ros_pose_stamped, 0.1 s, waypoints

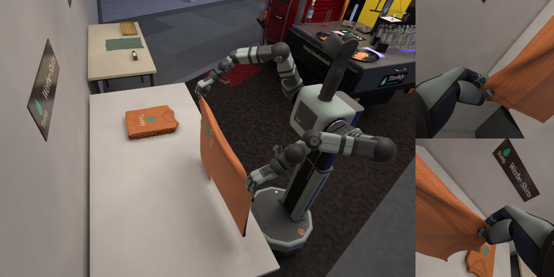R 584 -310 437, 16 1 -99, 99 1 16, 0, tips 12 37 102, 14 50 105, 2 48 104, -10 43 102. L 584 318 441, 15 0 -99, -99 1 -15, 0, tips 16 -36 103, 21 -49 106, 3 -48 105, -11 -44 103. Base. Camera 952 778 1196, -26 -68 -68, -95 32 5
right_pose: {position: {x: 0.5840, y: -0.3099, z: 0.4372}, orientation: {x: 0.703, y: 0.707, z: 0.061, w: 0.054}}
right_gripper: {position: 0.0000}
right_thumb: {thumb_x: 0.0121, thumb_y: 0.0374, thumb_z: 0.1017}
right_index: {index_x: 0.0137, index_y: 0.0496, index_z: 0.1050}
right_middle: {middle_x: 0.0025, middle_y: 0.0475, middle_z: 0.1043}
right_ring: {ring_x: -0.0105, ring_y: 0.0432, ring_z: 0.1017}
left_pose: {position: {x: 0.5844, y: 0.3177, z: 0.4413}, orientation: {x: -0.703, y: 0.707, z: -0.055, w: 0.053}}
left_gripper: {position: 0.0001}
left_thumb: {thumb_x: 0.0156, thumb_y: -0.0359, thumb_z: 0.1026}
left_index: {index_x: 0.0207, index_y: -0.0492, index_z: 0.1055}
left_middle: {middle_x: 0.0032, middle_y: -0.0481, middle_z: 0.1047}
left_ring: {ring_x: -0.0109, ring_y: -0.0436, ring_z: 0.1026}
base: {forward: 0.0000, left: 0.0000, turn_left: 0.000}

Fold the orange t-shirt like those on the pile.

right_pose: {position: {x: 0.5968, y: -0.3098, z: 0.4238}, orientation: {x: 0.702, y: 0.705, z: 0.073, w: 0.064}}
right_thumb: {thumb_x: 0.0168, thumb_y: 0.0588, thumb_z: 0.0898}
right_index: {index_x: 0.0166, index_y: 0.0322, index_z: 0.0978}
right_middle: {middle_x: 0.0034, middle_y: 0.0405, middle_z: 0.1007}
right_ring: {ring_x: -0.0105, ring_y: 0.0441, ring_z: 0.1017}
left_pose: {position: {x: 0.5972, y: 0.3182, z: 0.4281}, orientation: {x: -0.702, y: 0.706, z: -0.066, w: 0.065}}
left_gripper: {position: 0.0000}
left_thumb: {thumb_x: 0.0170, thumb_y: -0.0599, thumb_z: 0.0895}
left_index: {index_x: 0.0164, index_y: -0.0312, index_z: 0.0975}
left_middle: {middle_x: 0.0037, middle_y: -0.0399, middle_z: 0.1007}
left_ring: {ring_x: -0.0108, ring_y: -0.0433, ring_z: 0.1025}
base: {forward: -0.0002, left: -0.0001, turn_left: 0.000}
